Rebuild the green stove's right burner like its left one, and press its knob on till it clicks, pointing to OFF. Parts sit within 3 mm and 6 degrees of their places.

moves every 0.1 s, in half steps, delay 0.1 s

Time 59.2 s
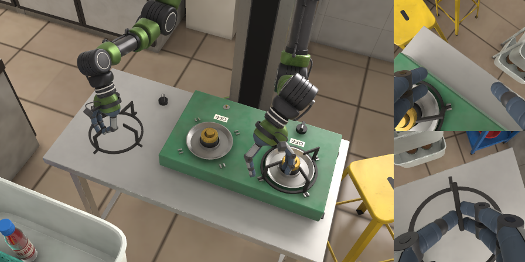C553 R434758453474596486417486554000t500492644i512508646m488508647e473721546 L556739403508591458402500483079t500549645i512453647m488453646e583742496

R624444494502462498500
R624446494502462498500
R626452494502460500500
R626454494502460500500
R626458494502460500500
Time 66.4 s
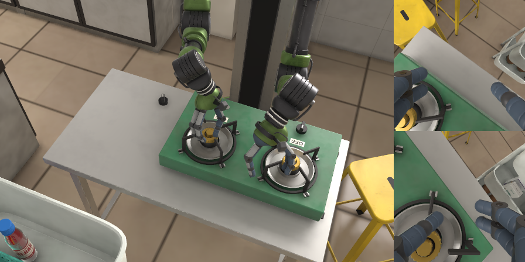C553 R513749440502584446425465443039t500471646i512527646m488527647e503726543 L556739403508591458402500483079t500549645i512453647m488453646e583742496

R468494495475468526500
R469496499478466530500
R467496501480466531500
R468496503483468533500
R466498506485468532500
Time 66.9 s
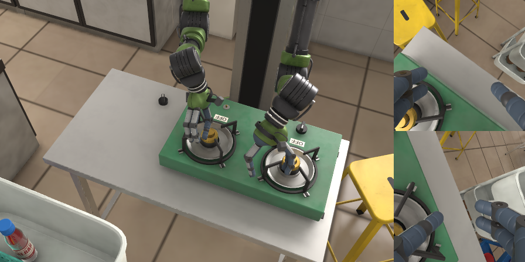C553 R506748438502574432451442436039t500471646i512527646m488527647e502729546 L556739403508591458402500483079t500549645i512453647m488453646e583742496

R467500510487468534500
R466500512490468535500
R467502516492468537500
R467502518494468536500
R468502520496468538500
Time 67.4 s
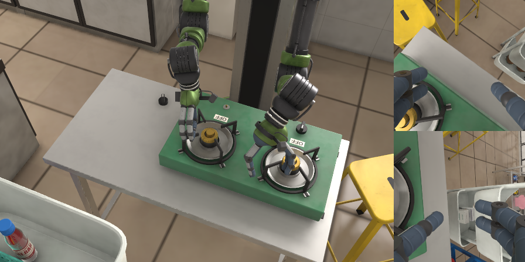C553 R498748440501568426484427433039t500471646i512527646m488527647e501732549 L556739403508591458402500483079t500549645i512453647m488453646e583742496

R468502522498468537500
R467504526503470538500
R467504528505470538500
R466504532507470537500
R467506534508470537500
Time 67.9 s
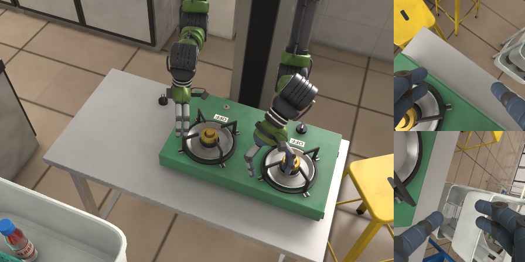C553 R491749444499568427520428433039t500471646i512527646m488527647e502735553 L556739403508591458402500483079t500549645i512453647m488453646e583742496

R466506539510470537500
R465506543512470536500
R466508547514470536500
R466508551516470535500
R468510557520470534500
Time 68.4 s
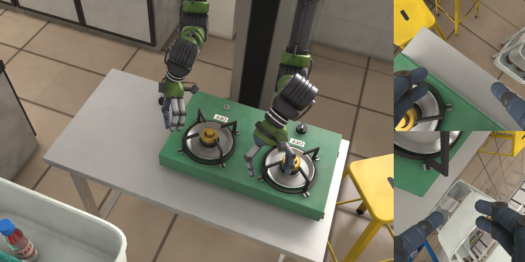C553 R484751453497574432553444436039t500471646i512527646m488527647e502738558 L556739403508591458402500483079t500549645i512453647m488453646e583742496

R467512563522470532500
R469512571524470532500
R471516579525470529500
R473518588529470526500
R475524596530470522500
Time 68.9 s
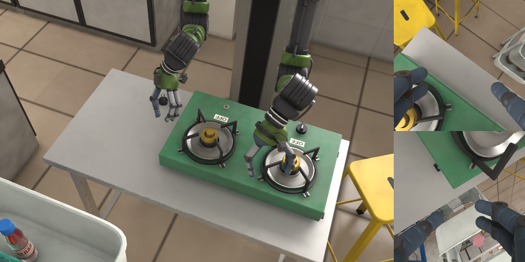C553 R477754467493583444578470445039t500471646i512527646m488527647e502743566 L556739403508591458402500483079t500549645i512453647m488453646e583742496

R479530607533468517500
R484536617534466513500
R489542624532466507500
R494546627531464503500
R498552628530464497500
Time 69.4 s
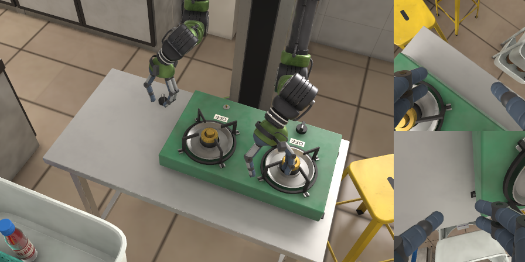C553 R473761489494592462591489459039t500471646i512527646m488527647e502749579 L556739403508591458402500483079t500549645i512453647m488453646e583742496

R502558627529464491500
R500560615524462490500
R496562597517458492500
R492564574509454496500
R490566554503456497500
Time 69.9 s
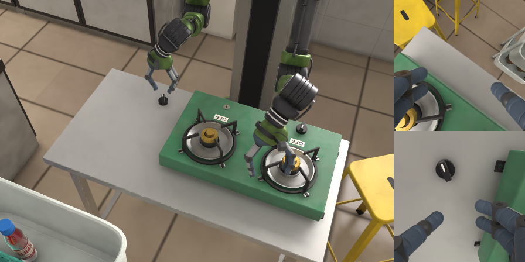C553 R473775516507598481599490488039t500471646i512527646m488527647e505754603 L556739403508591458402500483079t500549645i512453647m488453646e583742496

R491566533500466498500
R494560518498480500500
R497540507
R499520504
hold
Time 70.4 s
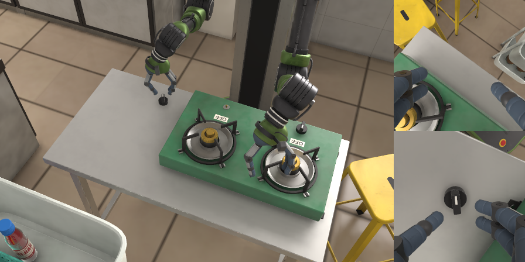C553 R471787522511598484599490507039t500471646i512527646m488527647e507754612 L556739403508591458402500483079t500549645i512453647m488453646e583742496

R500500502
hold
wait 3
R500500500
hold
hold
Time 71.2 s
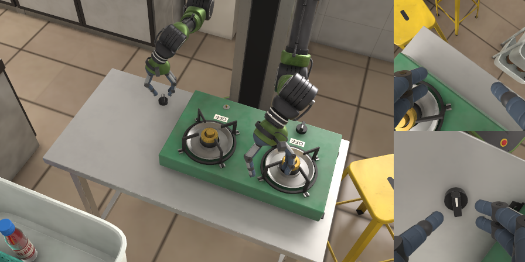C553 R471788521511598483599490507039t500471646i512527646m488527647e507754612 L556739403508591458402500483079t500549645i512453647m488453646e583742496

hold
R500514502t500505500i500496500m500496500
R500528502500500498500m500495500
R500536502t500505500i500496500m500495500
R500532502t500505500i500496500m500495500
Rt500505500i500496500m500495500
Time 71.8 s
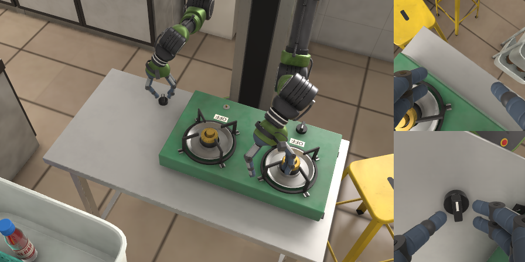C553 R471792521512598483599489507029t500477646i512524646m488523646e507754613 L556739403508591458402500483079t500549645i512453647m488453646e583742496

R500508502t500505500i500496500m500495500
Rt500505500i500496500m500495500
Rt500505500i500496500m500495500
Rt500505500i500496500m500495500
Rt500505500i500496500m500495500
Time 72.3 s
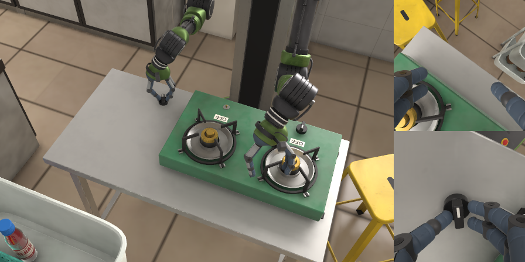C553 R472794521512598483599489507015t500484646i512518646m488515647e507754613 L556739403508591458402500483079t500549645i512453647m488453646e583742496

Rt500505500i500496500m500495500
Rt500503500i500496500m500498500
Rt500502499i500499500
Rt500515493i500490496m500488495
Rt500528483i500480490m500477489
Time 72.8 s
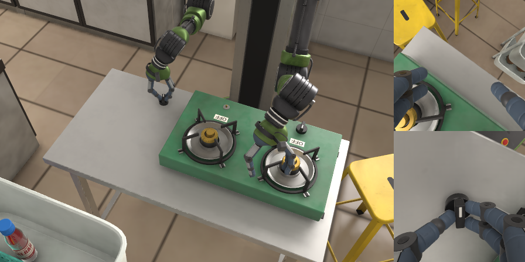C553 R472794521512598483599489507009t500488646i512515647m488513647e507754613 L556739403508591458402500483079t500549645i512453647m488453646e583742496

Rt500535475i500472485m500470483
Rt500533477
Rt500532478
Rt500531479
R500496502
R504474501498506500500
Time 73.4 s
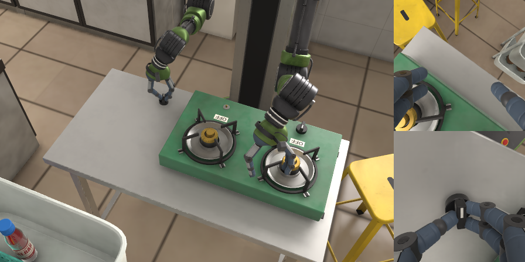C553 R472794521512598483599489507005t500491644i512514646m488512647e507754613 L556739403508591458402500483079t500549645i512453647m488453646e583742496

R508450498498514500500
R515436493498526500500
R518438488498538500500
R520442479494544501500
R518444469488546503500
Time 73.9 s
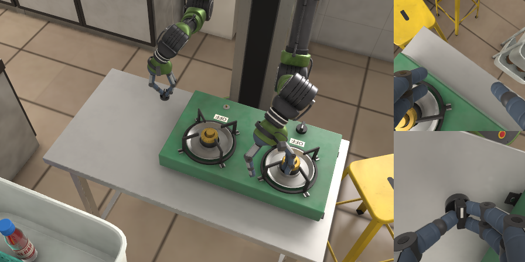C553 R474784519508598480599490491005t500491644i512514646m488512647e506754608 L556739403508591458402500483079t500549645i512453647m488453646e583742496

R514442454481542506500
R511438440475538508500
R508434428469534509500
R507432423465532508500
R506430421463530507500
